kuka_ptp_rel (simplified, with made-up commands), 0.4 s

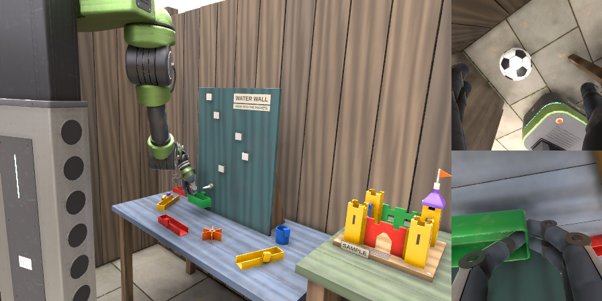R joints -21 27 62 -35 -109 -42, 607 -102 89, 22 -7 -97, 46 89 4, 0, tips 0 -7 144, 12 6 146, -12 6 146. L joints 53 23 68 38 -104 70, 439 590 86, 3 3 -100, 48 -88 -1, 126, tips 0 75 145, 12 -74 147, -12 -74 147. Torso joints 530. Base. Camera -662 -720 588, 93 32 -18, 33 -94 4

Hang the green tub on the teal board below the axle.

R: PTP_REL {A1 0.24, A2 1.03, A3 -1.81, A4 -0.92, A5 1.00, A6 -1.55}
L: PTP_REL {A1 0.01, A2 -0.02, A3 0.05, A4 0.01, A5 -0.02, A6 0.00}
